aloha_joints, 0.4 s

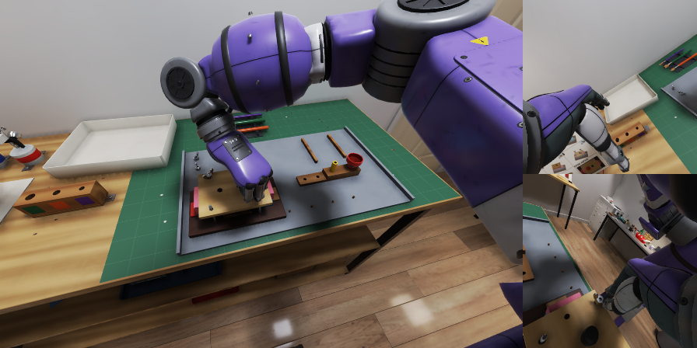R joints 132 15 -107 91 129 -107 -136, 394 -61 115, -6 -4 -100, -86 -50 8, 0, tips 15 39 124, 17 52 126, 6 45 63, -10 43 56. L joints 142 75 -74 106 87 -93 30, 477 353 328, 0 0 -100, -100 0 0, 96, tips 15 12 123, 21 -106 124, 4 -106 125, -13 -107 122. Torso joints 386. Base. Head -14 48. Camera 177 -19 424, 65 -16 -74, -24 -97 0
[2.475, 1.316, -1.294, 1.854, 1.516, -1.615, 0.528, 1.00, 0.015, 0.012, 0.123, 0.021, -0.106, 0.124, 0.004, -0.106, 0.125, -0.013, -0.107, 0.122, 2.297, 0.264, -1.868, 1.584, 2.259, -1.873, -2.382, 0.00, 0.015, 0.039, 0.124, 0.017, 0.052, 0.126, 0.006, 0.045, 0.063, -0.010, 0.043, 0.056, 0.386, 0.000, 0.000, 0.000, -0.244, 0.837]

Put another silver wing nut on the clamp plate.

[2.475, 1.316, -1.294, 1.854, 1.516, -1.615, 0.528, 1.00, 0.015, 0.012, 0.123, 0.021, -0.106, 0.124, 0.004, -0.106, 0.125, -0.013, -0.107, 0.122, 2.286, 0.263, -1.870, 1.583, 2.250, -1.868, -2.383, 0.00, 0.018, 0.051, 0.120, 0.018, 0.040, 0.121, 0.006, 0.045, 0.063, -0.010, 0.042, 0.056, 0.386, 0.000, 0.000, 0.000, -0.244, 0.837]
